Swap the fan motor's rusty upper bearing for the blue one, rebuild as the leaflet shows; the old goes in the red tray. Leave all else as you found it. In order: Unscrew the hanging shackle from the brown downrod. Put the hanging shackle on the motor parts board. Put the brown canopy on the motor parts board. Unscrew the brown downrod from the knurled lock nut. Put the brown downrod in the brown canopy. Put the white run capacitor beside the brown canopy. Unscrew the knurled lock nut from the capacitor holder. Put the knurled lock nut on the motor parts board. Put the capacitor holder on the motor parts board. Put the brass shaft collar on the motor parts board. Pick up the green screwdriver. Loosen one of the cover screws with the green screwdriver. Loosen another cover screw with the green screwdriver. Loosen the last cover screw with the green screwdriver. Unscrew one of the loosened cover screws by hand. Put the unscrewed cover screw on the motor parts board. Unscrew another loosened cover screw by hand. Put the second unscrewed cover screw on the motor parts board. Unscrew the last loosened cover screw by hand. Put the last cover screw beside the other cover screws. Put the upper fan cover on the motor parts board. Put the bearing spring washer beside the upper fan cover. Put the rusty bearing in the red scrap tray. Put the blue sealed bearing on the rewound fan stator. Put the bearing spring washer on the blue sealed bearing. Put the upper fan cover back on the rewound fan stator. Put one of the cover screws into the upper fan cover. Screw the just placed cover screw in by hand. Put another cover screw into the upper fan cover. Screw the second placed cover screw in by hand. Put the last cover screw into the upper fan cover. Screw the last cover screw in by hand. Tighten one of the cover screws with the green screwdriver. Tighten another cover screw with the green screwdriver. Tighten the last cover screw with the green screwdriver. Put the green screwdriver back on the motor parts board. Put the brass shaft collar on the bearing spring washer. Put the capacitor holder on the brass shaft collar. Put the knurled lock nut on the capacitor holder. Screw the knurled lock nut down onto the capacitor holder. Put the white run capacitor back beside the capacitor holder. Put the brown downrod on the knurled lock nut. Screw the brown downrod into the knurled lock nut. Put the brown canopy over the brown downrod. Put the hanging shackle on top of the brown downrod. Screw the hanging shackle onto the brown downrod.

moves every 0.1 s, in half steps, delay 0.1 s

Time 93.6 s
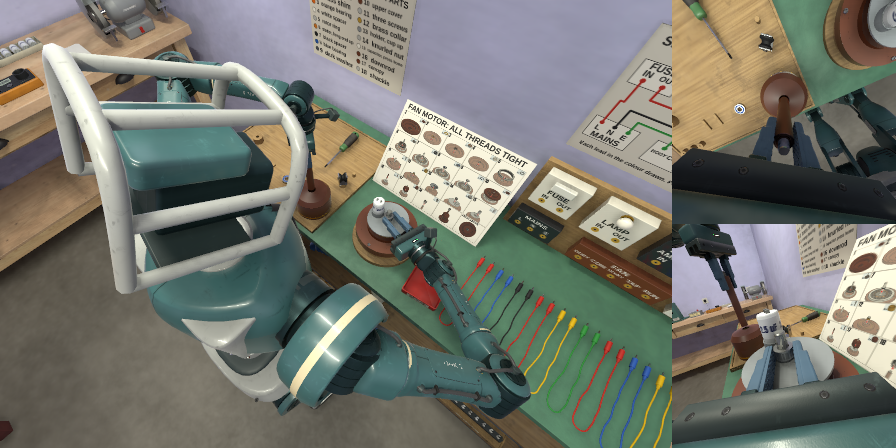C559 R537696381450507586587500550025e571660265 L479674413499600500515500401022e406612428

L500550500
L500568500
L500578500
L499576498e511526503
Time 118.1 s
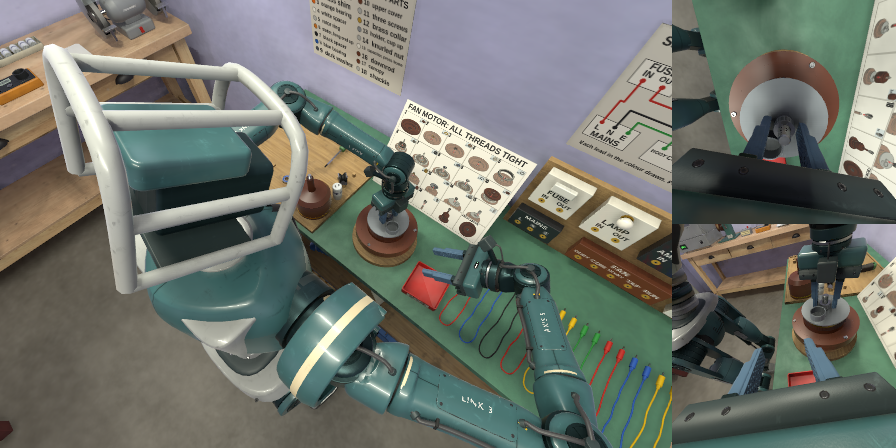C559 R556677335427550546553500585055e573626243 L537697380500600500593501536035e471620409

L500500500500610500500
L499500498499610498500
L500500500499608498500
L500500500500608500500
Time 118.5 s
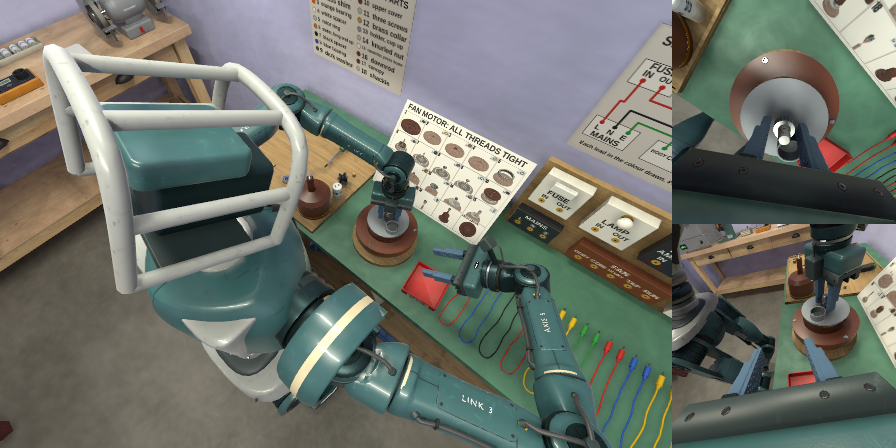C559 R556677335427550546553500585055e573626243 L537697380500600500586500449035e471622409

L500500500500610500500
L500500500500612500500e500502500
L500500500500608500500
L502500499499610498500
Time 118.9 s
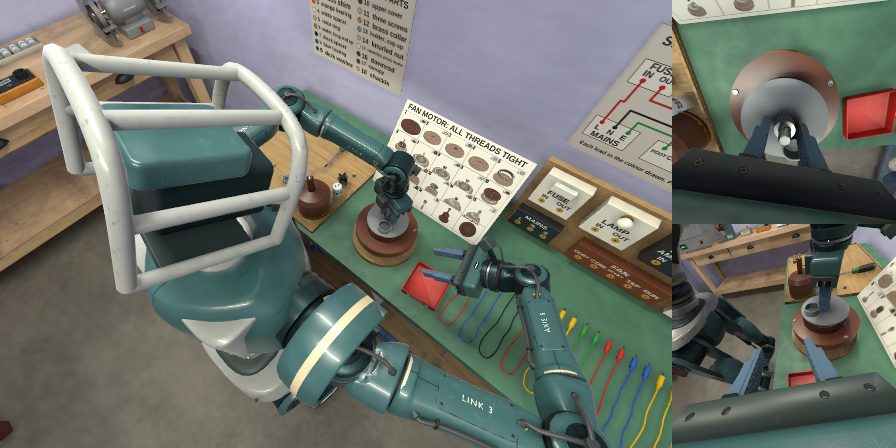C559 R556677335427550546553500585055e573626243 L537697380499600500531500405035e471623409

L502500499499610498500
L500500500500608500500
L498500501500608500500
L500500500500610500500
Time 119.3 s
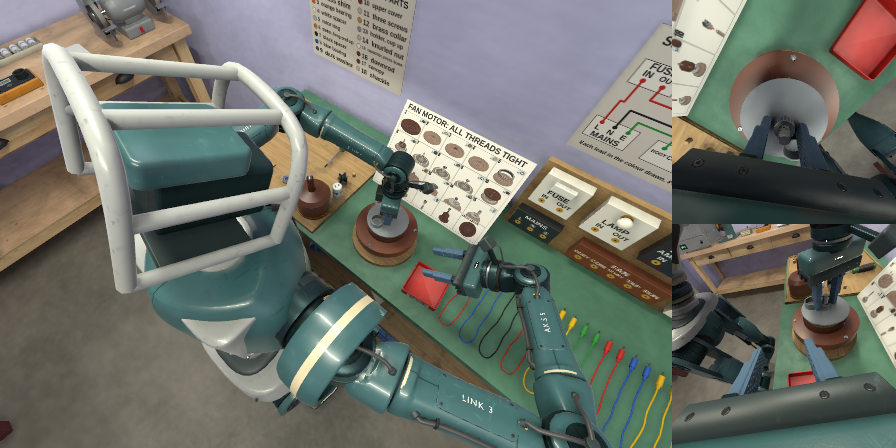C559 R556677335427550546553500585055e573626243 L537697380500600500444500417035e471624410

L500500500500610500500
L500500500500610500500
L500500500498608501500
L500502500498610501500
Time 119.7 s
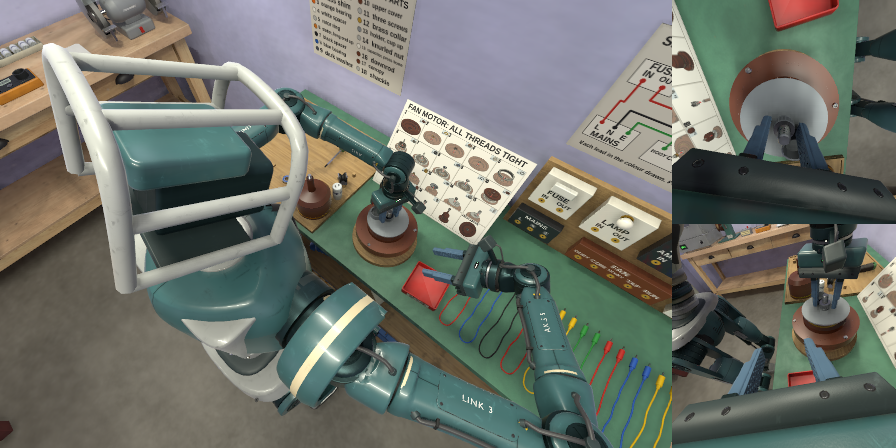C559 R556677335427550546553500585055e573626243 L537697380499600500403499474035e470625410

L500502500500612500500
L500500500499608498500e501494502
L500498500499610498500
L501498502500610500500
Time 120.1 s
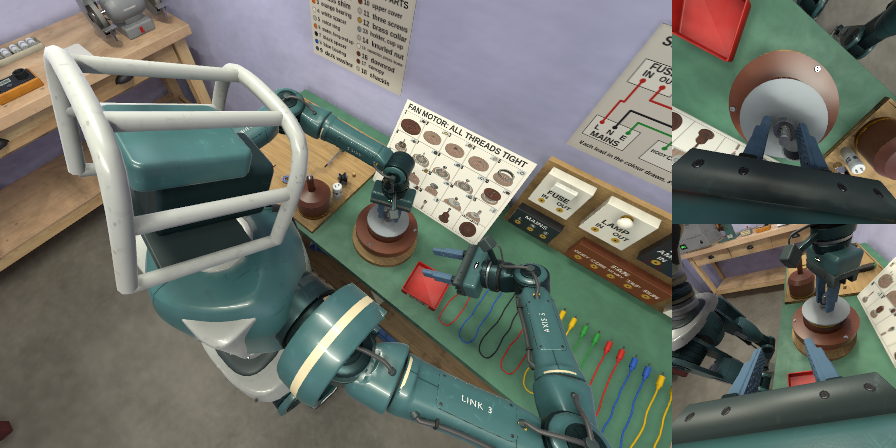C559 R556678335427550546553500585055e573626242 L537697380500600500415500553035e470625410

L500500500500608500500
L500502500500610500500
L500500500500610500500
L500500500500594500483
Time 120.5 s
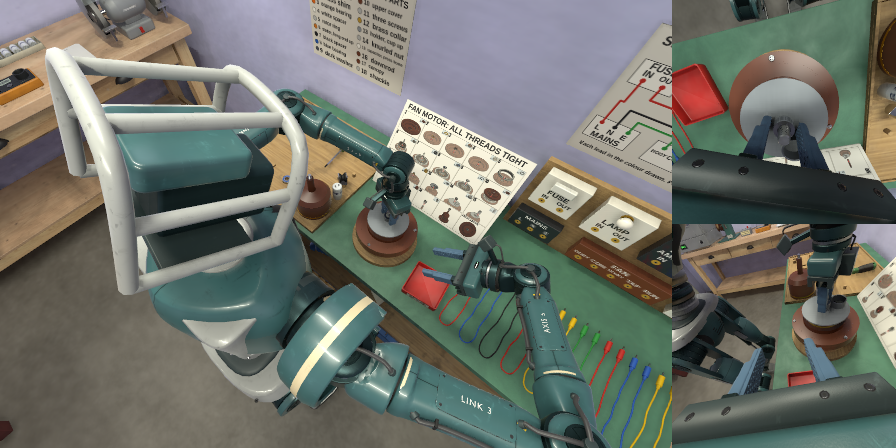C559 R556677335427550546553500585055e573626242 L537697380500600500481500598035e470626410

L500500500500518500500
L500500500500438500500
L500500500500398500500
L500500500500390500500
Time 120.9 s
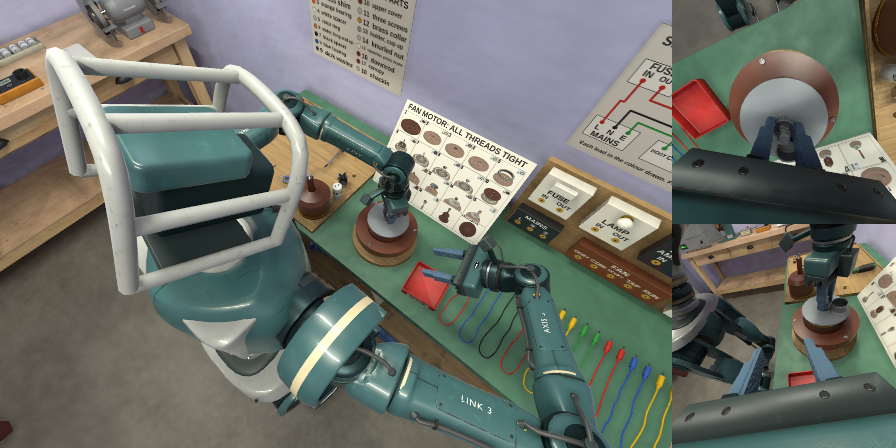C559 R556677335427550546553500585055e573626242 L537697380500600500458500591025e470626410

L500500500500390500500
L500500500500392500490e502488499
L500500500500392500500
L500500500501390502500
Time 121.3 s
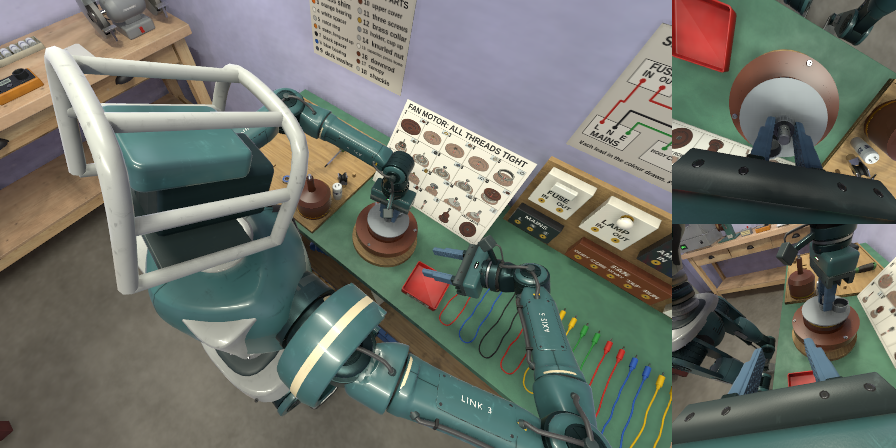C559 R556677335427550546553500585055e573626243 L537697380500600500402500522025e470624410

L500500500501390502500
L500500500500390500500
L498500501500392500500
L498500501500390500500
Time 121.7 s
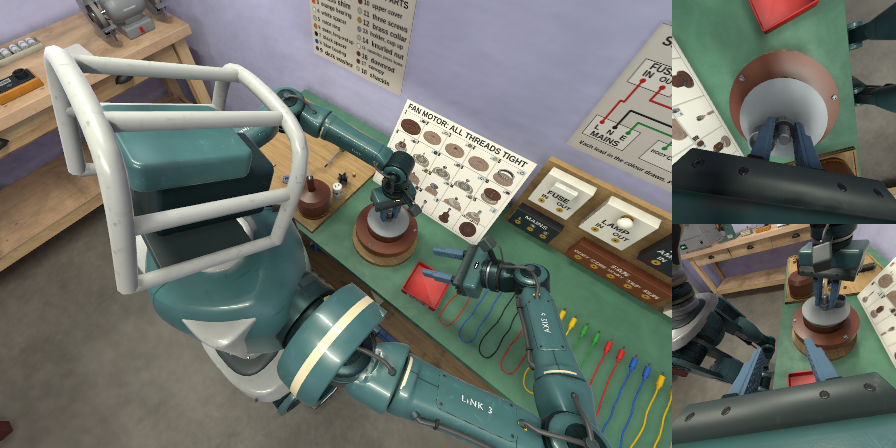C559 R556677335427550546553500585055e573626243 L537697380500600500417500444025e470624410

L500500500501390502500
L500500500501390502500
L500500500501390502500
L500500500500390500500
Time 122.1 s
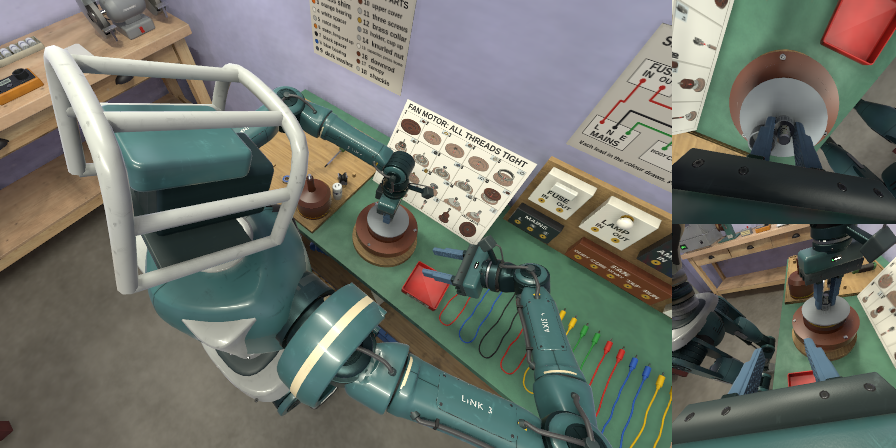C559 R556677335427550546553500585055e573626243 L537697380500600500474500403025e471623410

L500500500500392500500
L500500500500392500500
L500500500500390500500e504492498
Re500498500 L500500500500390500500
